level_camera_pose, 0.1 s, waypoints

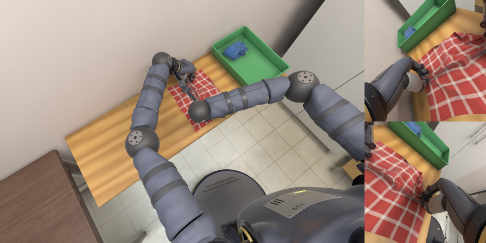R 127 737 307, 0 100 1, 82 0 57, 0, tips 15 40 123, 23 53 125, 6 54 124, -10 43 57, -22 41 51. L 17 737 471, 0 100 0, -82 0 -58, 0, tips 15 -43 122, 24 -53 124, 6 -53 124, -10 -43 57, -22 -42 52. Base. Camera 751, -1 94 34, 100 1 0
R532684327500600501582500557000t500500500i500500500m500500500r500500500l500500500 L504684368500600500418500442000t500500500i500500500m500500500r500500500l500500500 B500500500

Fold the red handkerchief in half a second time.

R532685326500600500581500558000t503524489i498489495m499489494l500501499 L504685368500600499419500442000t503478490i497510496m499509495r500500499l500501500 B500500499
